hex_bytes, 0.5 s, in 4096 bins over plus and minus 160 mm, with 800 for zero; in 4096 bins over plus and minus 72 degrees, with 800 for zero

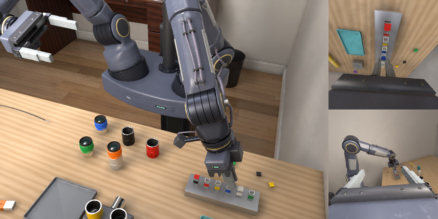R -244 308 636, 95 7 -29, -30 23 -92, 110. L 166 587 445, 36 93 -12, 32 0 95, 12. Camera 662, 0 63 78, 100 0 0

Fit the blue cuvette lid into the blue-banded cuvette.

8008008008008008000007FD805832800800800EBC
